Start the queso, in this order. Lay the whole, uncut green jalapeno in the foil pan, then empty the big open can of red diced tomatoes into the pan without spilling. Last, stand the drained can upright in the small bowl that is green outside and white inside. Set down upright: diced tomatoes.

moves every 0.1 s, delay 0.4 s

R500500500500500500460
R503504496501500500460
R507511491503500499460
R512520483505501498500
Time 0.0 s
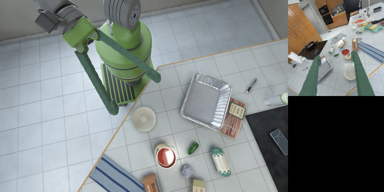C577 R494588269560552439421527445140e488503394

R518529475506502498500
R523536470508502498460
R527540468509503498460
R529540468509505500460
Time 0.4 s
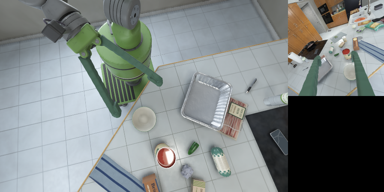C577 R496592266560554441421529446139e486502391

R531539470508507501460
R534538472507509503460
R536538473507510504467
R539536476506512506500
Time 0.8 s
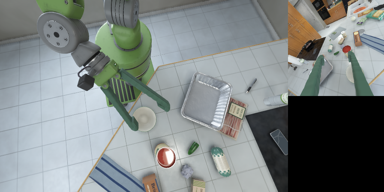C577 R507608252560560447420538453107e476500373

R540535478506514508500
R540532480505514508500
R538529482503514508500
R537528486502514508500
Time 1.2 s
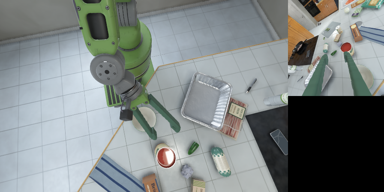C577 R523625239549569447413539469072e476501354

R539527487501515508500
R540527485500516508500
R542529484499517509500
R544532485498517509500
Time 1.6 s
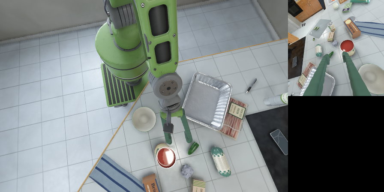C577 R540640231528578445404528491061e488505340

R544535487496518509500
R541537487494519509500
R534537488493519509500
R526535488493519508500
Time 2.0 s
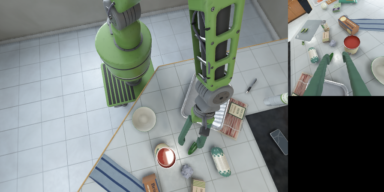C577 R558654225502581442402514516061e510516327

R515528489493515506500
R506521491494511505500
R501511494496506502500
R500505497498502501500
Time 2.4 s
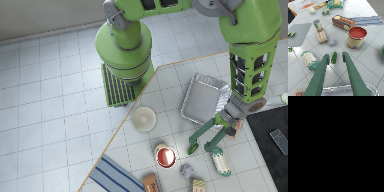C577 R575671220473576441410502544061e538541317

R499501499499500500500
hold
hold
R499503497500500500496
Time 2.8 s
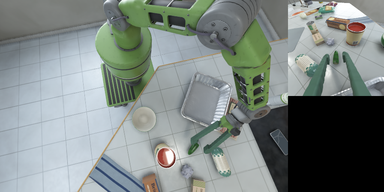C577 R578679217459570441418499557061e551562313

R497508495500502500500
R495514492500506500500
R494518489500508500500
R494520489500506500500
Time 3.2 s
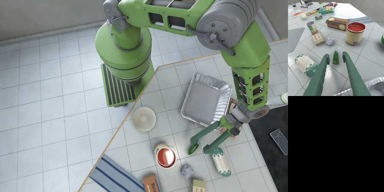C577 R577679216459569441418500557061e551563313

R494520491499502500463
R496514494
R498508496
R499504498500500499500
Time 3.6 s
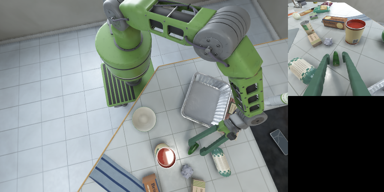C577 R575685212453570446424499565057e552571309

hold
hold
hold
R501496501
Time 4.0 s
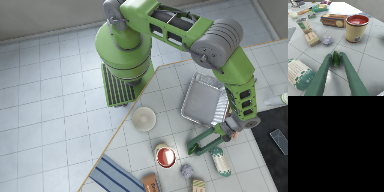C577 R574691210453569445424500565036e553578306

R501491504500499500492
R504482512
R507474521500499500500
R510469531500499501500
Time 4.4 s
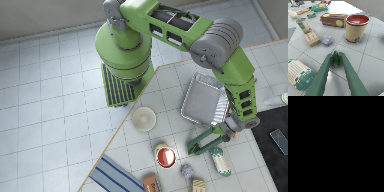C577 R573691210453570446424500565028e552578306

R512468539501499501500
R514470544501499501500
R514474546501499500500
R515483548501498501500
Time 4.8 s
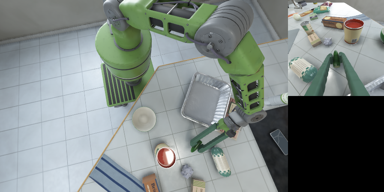C577 R575683215455570444423501564028e552569310

R516491551501498501500
R516497553501498501500
R516501552501497501500
R514507547501497500500
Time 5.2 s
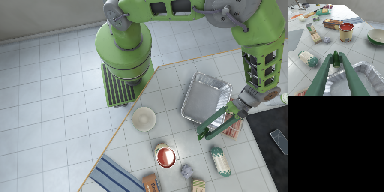C577 R582669237457570442420501560028e553554322

R512510541501498500500
R509509528501498500500
R505507516
R502504507
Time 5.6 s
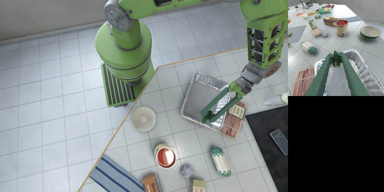C577 R589669260460569440417500556028e556548336

hold
hold
hold
hold
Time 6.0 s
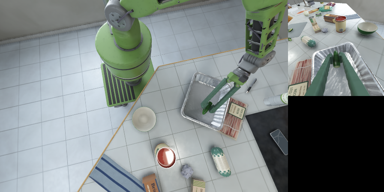C577 R592672270461569439416500554028e559548343

R500506500
R500513499
R500523499
R500529500
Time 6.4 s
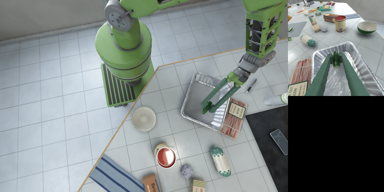C577 R593672271461570440416500554028e559548343

R500528500
R500524500500499499528
R500517500
R500510500
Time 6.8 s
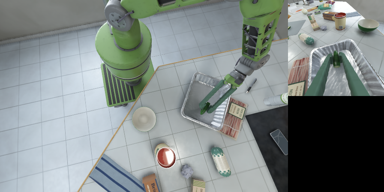C577 R593680270461570440416500555028e561552342

R501504500500500500500
hold
R500500500
hold
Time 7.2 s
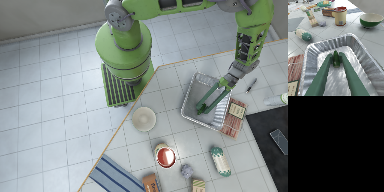C577 R592689270461570440416500554028e565559341

hold
hold
R499495499499500500500
R498488498498500500500
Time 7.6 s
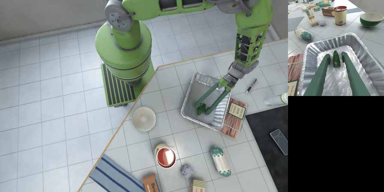C577 R593690270461569439416500554056e565560341

R493477493496499501500
R486467487494499502540
R478462480493501503540
R472462475492501504540
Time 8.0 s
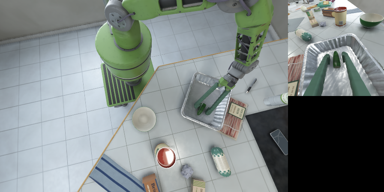C577 R592688270461569439416501554056e565559341

R467467470492501505540
R463474467492502506540
R461480464492502506540
R461484463492502506540
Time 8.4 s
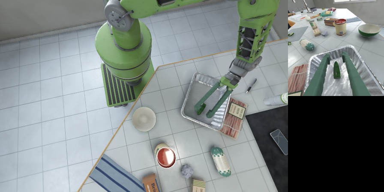C577 R585674263460562433416503553056e560551341

R459486463492502507540
R459488463492502507540
R460490463493501506540
R460492463493501506500
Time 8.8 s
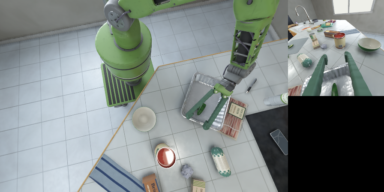C577 R570663250455552428416503555081e553545335

R465496467493501505500
R473501474494500504500
R483504484496499503500
R492504492498499502500
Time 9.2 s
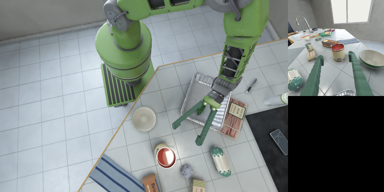C577 R550657231448539424418501557122e548545325

R498503497499500501500
R500501499
hold
hold
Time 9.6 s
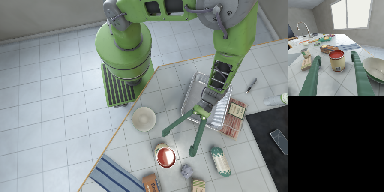C577 R539658221446530422418500557139e546549317

R500500500
hold
R500501499
R499506499
R498513497
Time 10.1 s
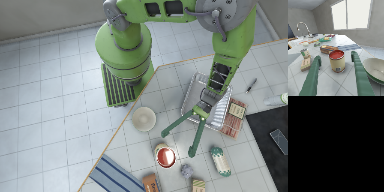C577 R539658221446530421418500557139e546550316

R495522493
R491530488
R487533481
R483531476
R483522476
